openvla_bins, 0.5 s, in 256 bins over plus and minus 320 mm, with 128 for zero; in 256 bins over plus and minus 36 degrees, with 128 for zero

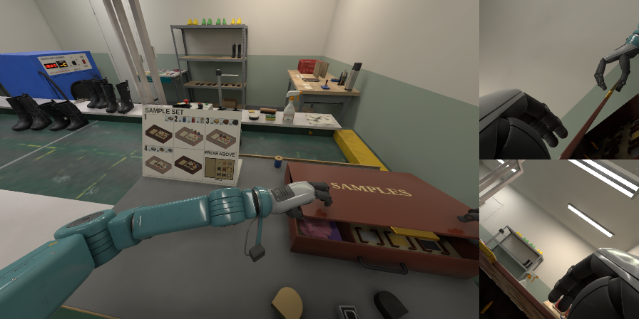R 491 147 337, -13 6 99, -11 -99 4, 24, tips 15 27 124, 21 67 125, 4 67 125. L 184 118 388, 70 43 56, -66 69 30, 40, tips 15 -19 124, 21 -74 125, 4 -74 125. Base. Head 0 37. Camera 490, 0 -80 -60

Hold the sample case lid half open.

128 128 128 128 128 128 60 128 128 128 128 128 128 128 128 128 130 127 128 128 128 128 98 128 127 128 128 129 128 128 128 128 128 128 128 128 128
